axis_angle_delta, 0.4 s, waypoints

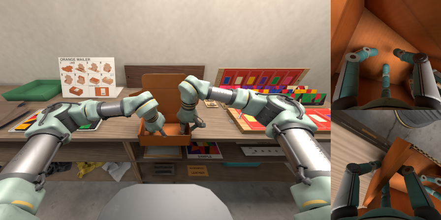R 492 -101 28, -1 -2 -100, 0 100 -2, 9, tips 0 -20 143, 7 4 145, -8 4 145. L 502 30 23, 36 -17 -92, 83 -39 40, 42, tips 0 28 147, 26 -15 146, -26 -15 146. Base. Head 0 37. Camera 111 0 453, 79 0 -61, 0 -100 0

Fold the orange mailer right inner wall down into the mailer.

right position: -0.1 0.0 3.4; rotation: 0.99 0.10 0.00 3.0; gripper: 0.9; thumb: 0.0 0.1 0.0; index: 0.0 0.0 -0.1; middle: 0.0 0.0 -0.1
left position: -0.1 0.1 -1.2; rotation: 0.88 0.47 0.04 0.7; gripper: 5.0; thumb: 0.0 0.1 0.1; index: 0.0 -0.8 0.2; middle: -0.1 -1.0 0.3
base: 0.0 0.0 0.0
head: -0.1 0.0
